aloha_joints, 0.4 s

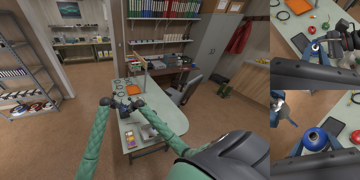R joints 6 24 -10 110 -136 64 -23, 746 -231 138, 57 48 -67, 64 -77 0, 69. L joints 22 -2 -32 104 28 -79 -19, 739 -193 241, 37 -63 -68, -87 -50 0, 23. Torso joints 884. Camera 140 -43 858, 72 -35 -60, -44 -90 0
[0.386, -0.039, -0.563, 1.809, 0.493, -1.372, -0.337, 0.21, 0.101, 0.424, -0.175, 1.921, -2.372, 1.125, -0.403, 0.63, 0.884]

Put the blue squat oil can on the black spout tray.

[0.386, -0.039, -0.563, 1.809, 0.492, -1.372, -0.337, 0.12, 0.121, 0.407, -0.210, 1.949, -2.394, 1.153, -0.376, 0.54, 0.884]
